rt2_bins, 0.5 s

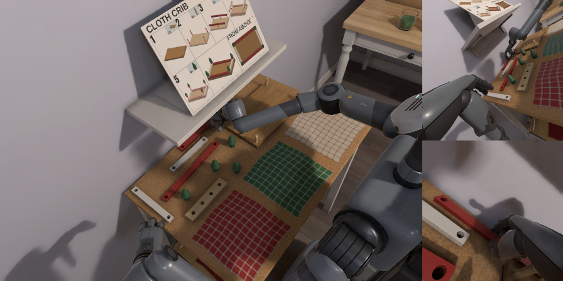R 778 -24 10, 13 1 -99, 99 5 13, 24, tips 21 56 116, 28 96 125, 6 97 124, -13 38 60. L 482 487 147, 20 -16 -97, -78 57 -26, 96, tips 17 13 122, 29 -106 123, 6 -107 125, -18 -107 121. Base. Camera 64 584 1058, 49 -41 -77, -72 -69 -9

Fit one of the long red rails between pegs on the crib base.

0 128 128 129 127 135 128 178 127 124 131 128 128 128 128 128 128 128 128 128 128 128 128 128 128 128 0 128 128 128 128 128 128 128 128 128 128 128 128 128 128 128
